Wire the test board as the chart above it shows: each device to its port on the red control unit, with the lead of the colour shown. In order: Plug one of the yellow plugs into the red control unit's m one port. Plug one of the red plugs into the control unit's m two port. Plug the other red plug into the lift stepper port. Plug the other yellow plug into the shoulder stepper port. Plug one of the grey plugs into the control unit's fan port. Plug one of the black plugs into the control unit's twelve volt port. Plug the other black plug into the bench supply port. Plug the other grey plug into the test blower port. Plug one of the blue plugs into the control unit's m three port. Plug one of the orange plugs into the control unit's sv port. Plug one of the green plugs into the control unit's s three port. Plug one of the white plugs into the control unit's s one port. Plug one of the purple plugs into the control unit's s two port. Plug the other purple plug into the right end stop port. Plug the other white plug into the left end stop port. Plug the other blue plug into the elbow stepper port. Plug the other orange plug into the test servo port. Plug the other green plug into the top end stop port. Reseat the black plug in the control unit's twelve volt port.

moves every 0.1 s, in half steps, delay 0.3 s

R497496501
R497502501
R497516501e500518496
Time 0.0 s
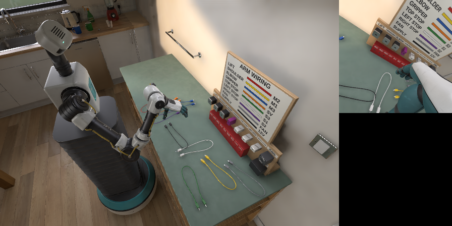C546 R500692423500600500596500527096t515488623i521606624m504606625r487607622l472604602e443702376

R497536503e502538496
R497552503e502552494
R499552502e500552494
R499546502e503546493
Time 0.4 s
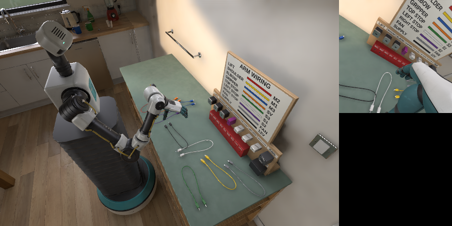C546 R499698423500600500596500527096t515488623i521606624m504606625r487607622l472604602e442706376

R497538501e507544494
R497526503e516538498
R497508503
hold
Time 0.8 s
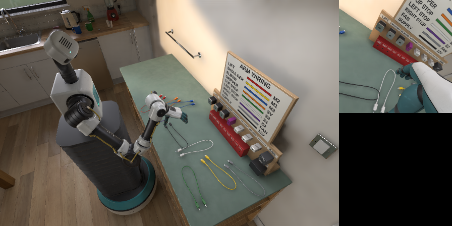C546 R500707423500600500596500527096t515488623i521606624m504606625r487607622l472604602e442716375

hold
hold
hold
hold
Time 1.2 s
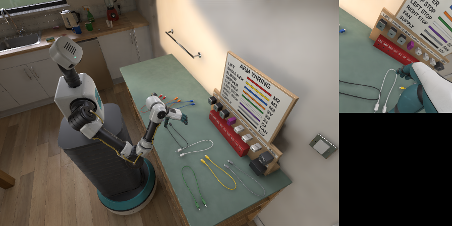C546 R500708423500600500596500527096t515488623i521606624m504606625r487607622l472604602e444719376

Rm500499500
Ri498500500m500485500r500492501l500499501
Ri496500500m500453485r500462496l502480507
Ri495500500m501445465r502437471l505448498
R497496501m502457453r502446450l507437471
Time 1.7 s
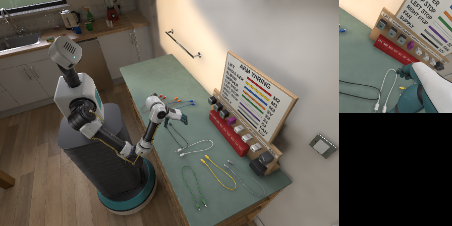C546 R500708423500600500596500527096t515488623i521606624m504603625r487605622l472604602e444719376

Ri498500500m502481464r502472451l505458452
Rr501495472
Rm501499494l500500482
Rm500500498r500501497
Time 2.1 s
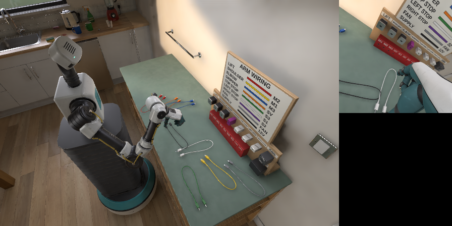C546 R500708423500600500596500527071t515488623i516604624m506544578r489540572l479538570e444719375

Rr500500498l501500498
R497498503
R496498505502502501500
R495498507506502500500
R496500509510502502500
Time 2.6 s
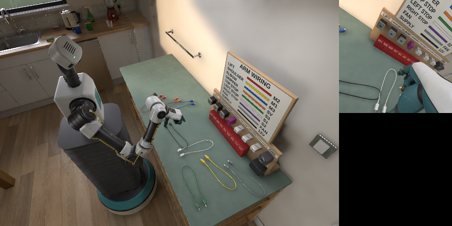C546 R500708423500600500596500527072t515488623i516605624m506544575r490540566l479539560e444719375

R495500511512504503500
R495500513514504504500
R492498514516504504500
R491498516519506506500
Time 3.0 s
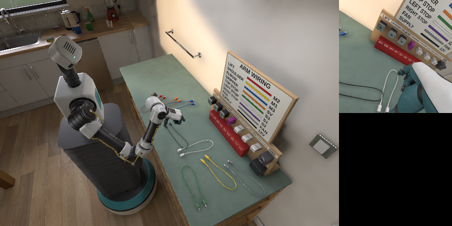C546 R499709424499600506597500525072t515488623i516605624m506544575r490540566l479539560e444719374

R490498518520508509500
R490498519524508510500
R486496522528510512500
R486494522529510514500
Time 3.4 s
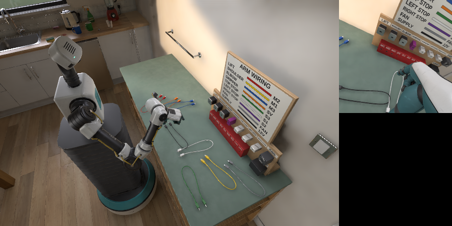C546 R498709428495598519598501521072t515488623i516605624m506544575r490540566l479539560e442719372

R484492522532512516500
R484490523535512519500
R482488523536514522500
R482484523537516526500
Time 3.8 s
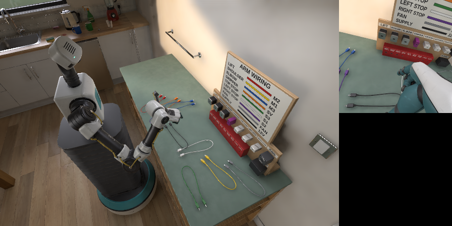C546 R495708433488591540599507514072t515488623i516605624m506544575r490540566l479539560e440720369

R480480522541516530500
R481476520542518533500
R483472515543518538500
R484468513545520543500
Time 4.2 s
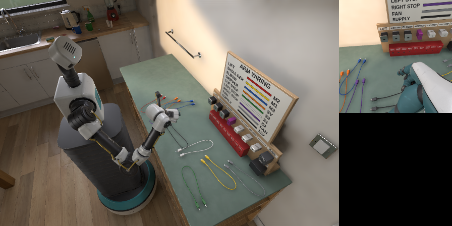C546 R492705439479573565597521507072t515488623i516605624m506544575r490540566l479539560e438720365

R485464509547522548500
R489460506546522550500
R491456501547522554500
R495454496549522560500
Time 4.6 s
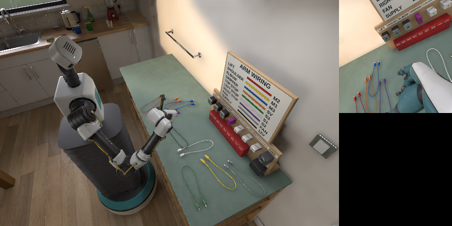C546 R489697442474541587588547504072t515488623i516605624m506544575r490540566l479539560e435719360

R502452490548522566500
R509452484548522570500
R514452478550522573500
R521454472550522577500
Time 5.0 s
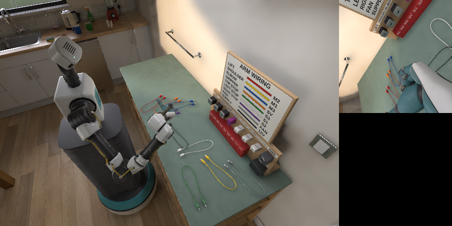C546 R489685441483493598559579516072t515488623i516605624m506544575r490540566l479539560e432718354

R527454466550522582500
R532458461551520585500
R533464458551518585500
R535464454552514587500
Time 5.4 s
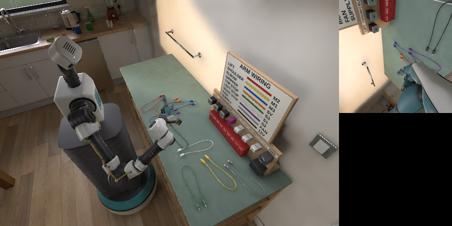C546 R494676435509460591520590538072t515488623i516605624m506544575r490540566l479539560e428716348

R532466455552510587500
R527466457554508588500
R518468462556504589500
R509466469558498589500
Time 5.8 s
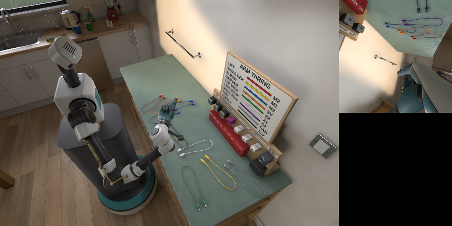C546 R503668422553447566471562573072t515488623i516606624m506544575r490540566l479539560e424714343

R499468478560492588500
R494470484560488588500
R491474490560484590500
R490478493560480590500
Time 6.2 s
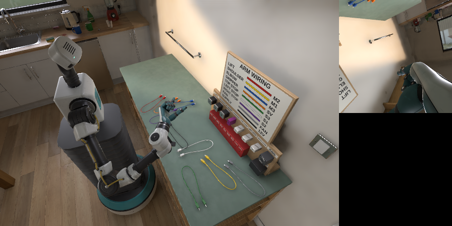C546 R506662415581466549448499585072t515488623i516606624m506544575r490540566l479539560e420711338

R487484499559478592500
R488490503558476594500
R491496507556476593500
R494502508554478594500
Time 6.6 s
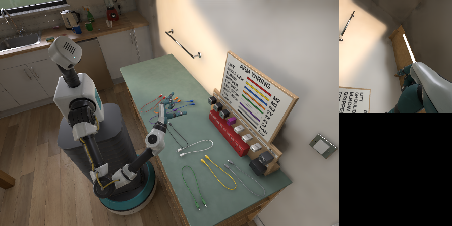C546 R505660413585496552456440567072t515488623i516606624m506544575r490540566l479539560e416709334

R500510511550480593500
R510522508545486589500
R523536501537496583500
R535544495526504576500
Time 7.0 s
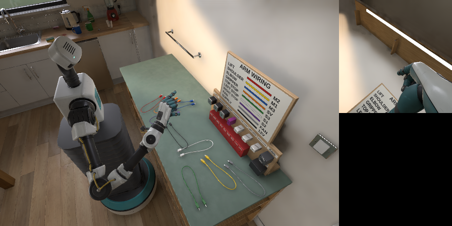C546 R503663414565527572510404526072t515488623i516606624m506544575r490540566l479539560e414707331

R541554491515510567500
R540560488506514557500
R536564487499514549500
R530566486496512546500
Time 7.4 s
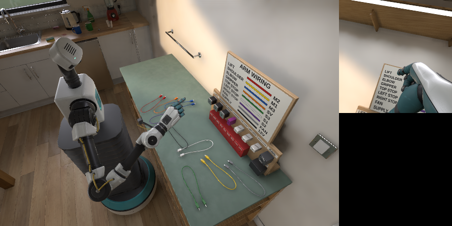C546 R509674412549543576558419508072t515488623i516606624m506544575r490540566l479539560e414707330

R523566488492508544500
R513564490491506542500
R503560493492504540500
R497556497493502538500
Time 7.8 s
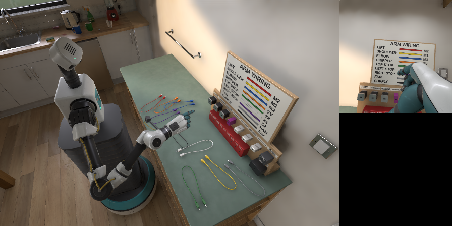C546 R514689409537559572582443504072t515488623i516606624m506544575r490540566l479539560e415708332

R492552499492500536500
R487548501491498531500
R482540501492496529500
R482536501493494527500
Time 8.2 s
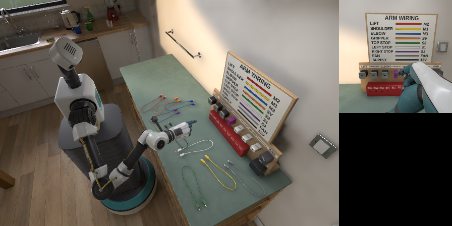C546 R513700408522568569593464505072t515488623i516605624m506544575r490540566l479539560e417709333

R482532501494494526500
R481528503493496521500
R481522503494496519500
R481518503496496516500
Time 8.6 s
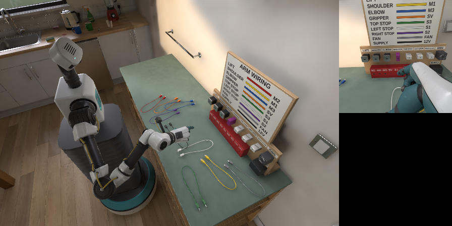C546 R509710407504575567598485510072t515488623i516605624m506544575r490540566l479539560e418709333

R484514502496496514500
R486510503497496512500
R490506502497496507500
R494504504498498504500
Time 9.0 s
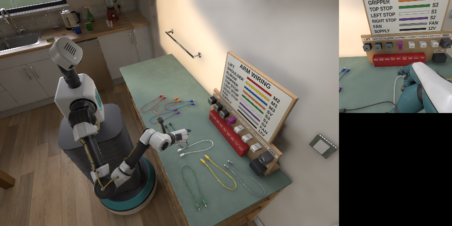C546 R505714407494576564599497513072t515488623i516606624m506544575r490540566l479539560e419709334

R497500503
R497498503499500502500
hold
hold
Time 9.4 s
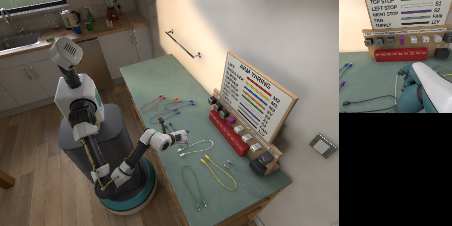C546 R504715408491576564599500514072t515488623i516606624m506544575r490540566l479539560e419709334

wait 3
R500494504
hold
hold
R498498504
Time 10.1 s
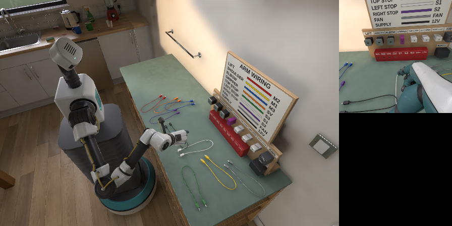C546 R504715408491577564599500514072t515488623i516606624m506544575r490540566l479539560e419709334

hold
Rt500502501i500498501
R500500494497498501500t500512501i500489501
R503506482497498503500
